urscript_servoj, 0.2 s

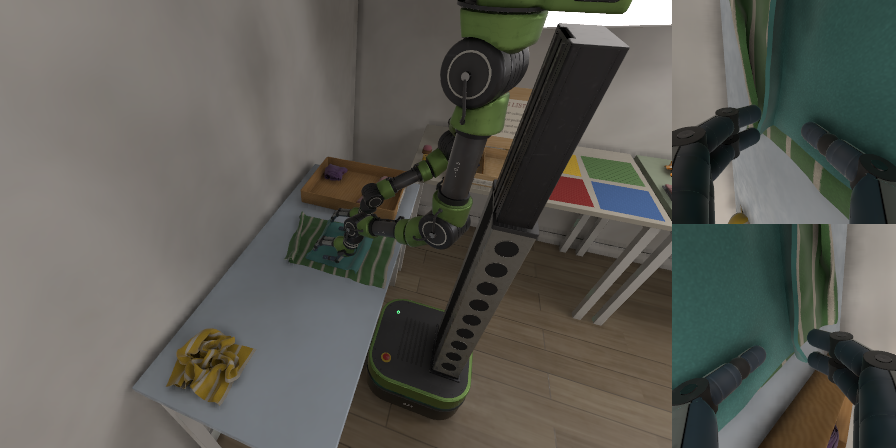R joints -29 -5 70 -9 -52 34, 477 -78 835, 81 0 -58, 58 0 81, 37, tips 0 -25 144, 12 29 147, -12 29 146. L joints -24 -7 72 -7 -51 28, 477 104 835, 81 0 -58, -58 0 -81, 36, tips 0 24 144, 12 -29 147, -12 -29 147. Torso joints 840. Base. Camera 110 911 1760, 27 -70 -66, -94 -35 0
servoj([-0.5114, -0.0960, 1.2184, -0.1563, -0.9096, 0.5982]) # right
rq_move(180) # right
set_thumb([0.000, -0.025, 0.144]) # right
set_index([0.012, 0.029, 0.147]) # right
set_middle([-0.012, 0.029, 0.146]) # right
servoj([-0.4245, -0.1287, 1.2491, -0.1275, -0.8960, 0.4898]) # left
rq_move(182) # left
set_thumb([0.000, 0.024, 0.144]) # left
set_index([0.012, -0.029, 0.147]) # left
set_middle([-0.012, -0.029, 0.147]) # left
set_torso([0.840])
set_base([0.000, 0.000, 0.0000])

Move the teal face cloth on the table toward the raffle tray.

servoj([-0.5094, -0.0966, 1.2269, -0.1468, -0.9347, 0.5884]) # right
rq_move(163) # right
set_thumb([0.000, -0.034, 0.145]) # right
set_index([0.012, 0.030, 0.146]) # right
set_middle([-0.012, 0.029, 0.147]) # right
servoj([-0.4183, -0.1254, 1.2583, -0.1099, -0.9337, 0.4716]) # left
rq_move(161) # left
set_thumb([0.000, 0.035, 0.146]) # left
